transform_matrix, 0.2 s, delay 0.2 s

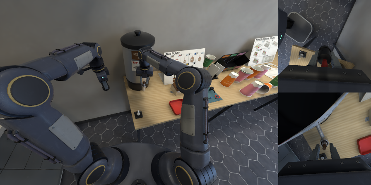R 566 -2 184, 0 -1 -100, 0 -100 1, 32. L 455 248 247, 0 0 -100, 84 54 0, 36. Base. Camera 50 5 672, 64 4 -77, 6 -100 0
right matrix: 1.000 0.000 -0.003 0.566 0.000 -1.000 -0.007 -0.002 -0.003 0.007 -1.000 0.184; gripper: 0.032
left matrix: -0.539 0.842 0.000 0.455 0.842 0.539 0.004 0.248 0.003 0.003 -1.000 0.247; gripper: 0.036
base: 0.000 0.000 0.000

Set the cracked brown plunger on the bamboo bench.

right matrix: 1.000 0.000 -0.004 0.566 0.000 -1.000 0.002 -0.002 -0.004 -0.002 -1.000 0.183; gripper: 0.000
left matrix: -0.539 0.842 0.001 0.455 0.842 0.539 0.006 0.248 0.004 0.003 -1.000 0.247; gripper: 0.027
